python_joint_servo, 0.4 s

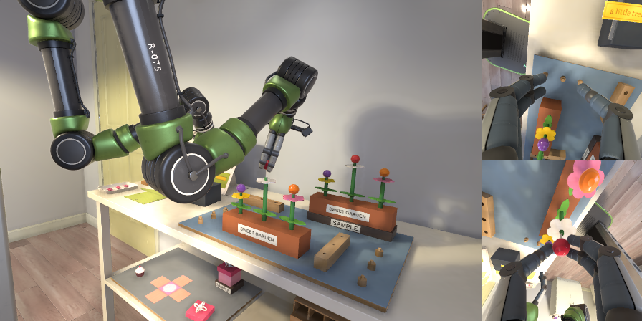R joints 6 7 121 -141 102 -22, 476 -168 990, -16 22 -96, -78 -63 -2, 18, tips 0 -20 145, 12 17 147, -12 13 147. L joints -30 0 120 150 92 36, 448 80 925, -2 8 -100, 96 27 0, 47, tips 0 33 145, 12 -31 147, -12 -32 147. Torso joints 644. Camera -75 -640 1114, 68 71 -16, 72 -69 3
right.servo_j([0.107, 0.130, 2.120, -2.469, 1.782, -0.382])
right.gripper.move(0.018)
right.move_thumb(0.000, -0.020, 0.145)
right.move_index(0.012, 0.017, 0.147)
right.move_middle(-0.012, 0.013, 0.147)
left.servo_j([-0.529, -0.009, 2.100, 2.614, 1.599, 0.622])
left.gripper.move(0.047)
left.move_thumb(0.000, 0.033, 0.145)
left.move_index(0.012, -0.031, 0.147)
left.move_middle(-0.012, -0.032, 0.147)
torso.move(0.644)

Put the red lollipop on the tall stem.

right.servo_j([0.107, 0.112, 2.101, -2.474, 1.754, -0.405])
right.gripper.move(0.003)
right.move_thumb(0.000, -0.016, 0.144)
right.move_index(0.012, 0.013, 0.146)
right.move_middle(-0.012, 0.010, 0.146)
